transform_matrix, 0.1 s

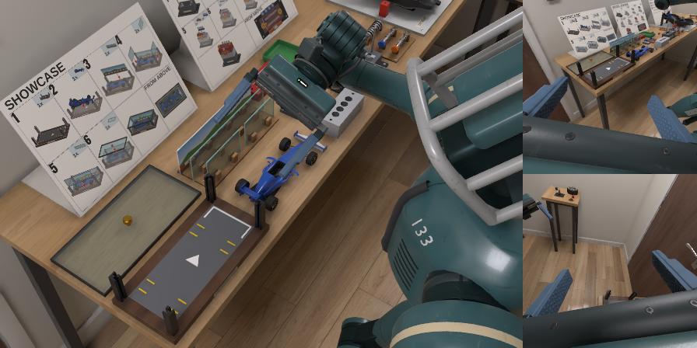R 375 -1 459, 44 82 -37, 86 -27 43, 110. L 267 366 281, 47 -84 -25, -87 -40 -30, 110. Base. Camera 207 596 1109, 17 -63 -76, -97 -25 -1
right matrix: -0.249 0.864 0.438 0.375 0.510 -0.267 0.818 -0.001 0.823 0.427 -0.374 0.459; gripper: 0.110
left matrix: -0.148 -0.869 0.473 0.267 -0.361 -0.398 -0.844 0.366 0.921 -0.295 -0.255 0.281; gripper: 0.110
base: 0.000 0.000 0.000

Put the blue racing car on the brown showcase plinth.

right matrix: -0.250 0.863 0.438 0.374 0.509 -0.268 0.818 -0.002 0.824 0.427 -0.372 0.459
left matrix: -0.148 -0.869 0.472 0.266 -0.362 -0.397 -0.844 0.365 0.920 -0.296 -0.255 0.282
base: 0.007 0.007 0.014
